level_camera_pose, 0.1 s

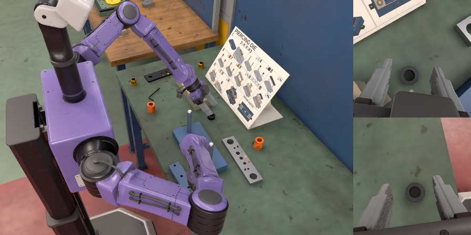R 103 1014 581, 23 83 -52, -92 0 -40, 60. L 152 1014 1056, 61 75 -25, -37 0 -93, 60. Base. Camera 1077, 0 71 70, 100 1 0
R526753395523583448408500460060 L538754514561575475463500407060 B500500500

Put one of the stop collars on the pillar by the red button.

L538755514
